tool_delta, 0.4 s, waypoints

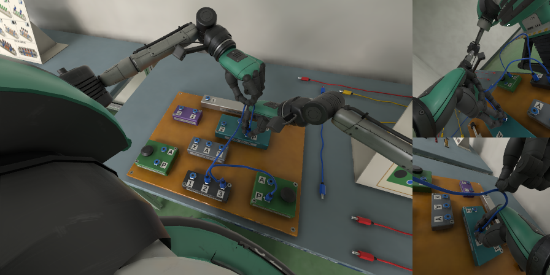R 107 447 319, -23 97 -3, -51 -10 85, 3, tips 17 36 124, 24 52 125, 6 56 125, -10 43 56, -22 42 51. L 91 333 316, 30 88 -38, -53 48 69, 0, tips 18 -38 106, 19 -51 108, 7 -44 66, -10 -42 59, -21 -40 54. Base. Head 35 52. Camera 1315, -4 83 55, 100 5 0

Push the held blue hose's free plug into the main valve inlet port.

R497499504501500500497t501516494i497493497m500491497r500500500l500500500 L499501500500500500500t500496498i501504498m500500499r500500500l501500499 B500500500 E499499
